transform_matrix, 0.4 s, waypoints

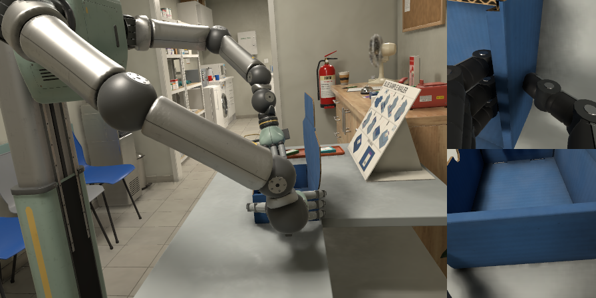R 580 -112 41, -4 95 -32, 100 4 0, 126, tips 0 -87 137, 23 90 136, 0 85 139, -23 84 140. L 563 114 49, 15 -35 -92, 1 93 -35, 4, tips 0 9 142, 23 -13 145, 0 -12 146, -23 -12 145. Base. Camera 604 -986 393, -18 96 -22, 98 16 -10
right matrix: -0.012 0.999 -0.036 0.580 0.318 0.038 0.947 -0.112 0.948 -0.001 -0.318 0.041; gripper: 0.126; thumb: 0.000 -0.087 0.137; index: 0.023 0.090 0.136; middle: 0.000 0.085 0.139; ring: -0.023 0.084 0.140
left matrix: -0.988 0.010 0.153 0.563 -0.045 0.935 -0.352 0.114 -0.146 -0.355 -0.923 0.049; gripper: 0.004; thumb: 0.000 0.009 0.142; index: 0.023 -0.013 0.145; middle: 0.000 -0.012 0.146; ring: -0.023 -0.012 0.145
base: 0.000 0.000 0.000

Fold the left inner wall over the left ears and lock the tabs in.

right matrix: 0.002 0.999 -0.034 0.580 0.313 0.032 0.949 -0.110 0.950 -0.013 -0.313 0.038; thumb: 0.000 -0.061 0.148; index: 0.023 0.089 0.136; middle: 0.000 0.065 0.147; ring: -0.023 0.057 0.149
left matrix: -0.988 -0.030 0.149 0.563 -0.042 0.996 -0.075 0.112 -0.147 -0.081 -0.986 0.046; gripper: 0.000; thumb: 0.000 0.006 0.142; index: 0.023 -0.009 0.142; middle: 0.000 -0.007 0.143; ring: -0.023 0.001 0.139
